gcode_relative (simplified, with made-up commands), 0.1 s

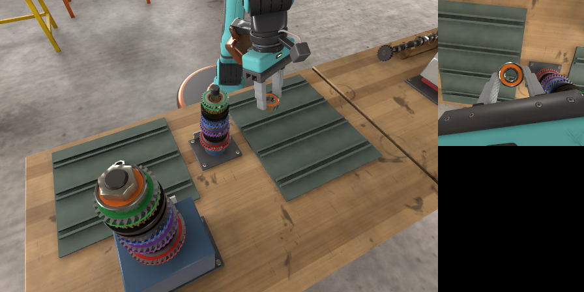R 678 -170 180, 23 10 -97, 40 -91 0, 45. Camera 1014 -424 559, -54 21 -82, 34 94 1

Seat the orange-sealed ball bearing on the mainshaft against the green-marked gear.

G91 G1 X-3.7 Y-20.2 Z16.4 A0.1 B-0.2 C0.2 S35.2
